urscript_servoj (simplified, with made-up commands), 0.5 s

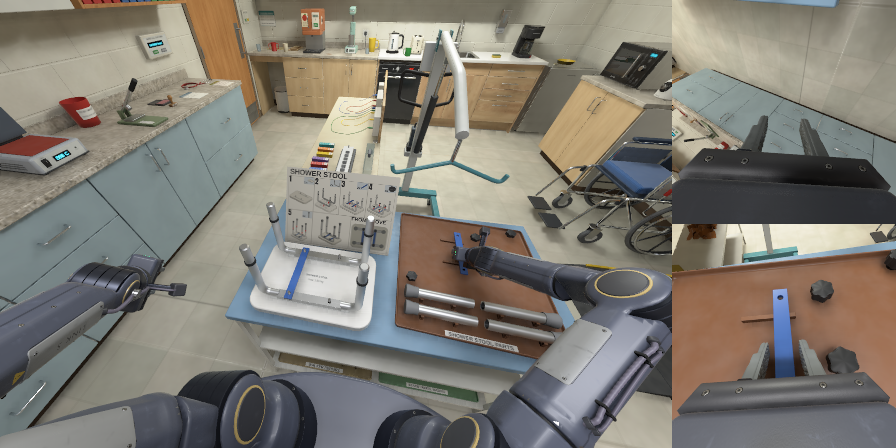R joints 35 56 22 83 62 -14 78, 671 -365 20, 69 -4 -72, -5 -100 0, 42. L joints 7 -21 -37 130 115 -21 -89, 271 517 221, 45 45 -77, -88 8 -47, 45. Torso joints 512. Base. Camera 52 14 728, 69 12 -71, 18 -98 0
right: servoj([0.6054, 0.9694, 0.3822, 1.4473, 1.0831, -0.2360, 1.3605])
right: rq_move(158)
left: servoj([0.1243, -0.3698, -0.6448, 2.2764, 2.0091, -0.3710, -1.5481])
left: rq_move(150)
set_torso([0.512])
set_base([0.000, 0.000, 0.0000])

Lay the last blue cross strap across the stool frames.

right: servoj([0.6064, 0.9730, 0.3822, 1.4446, 1.0814, -0.2351, 1.3602])
right: rq_move(246)
left: servoj([0.1248, -0.3683, -0.6434, 2.2760, 2.0085, -0.3711, -1.5462])
set_base([0.000, 0.000, 0.0001])
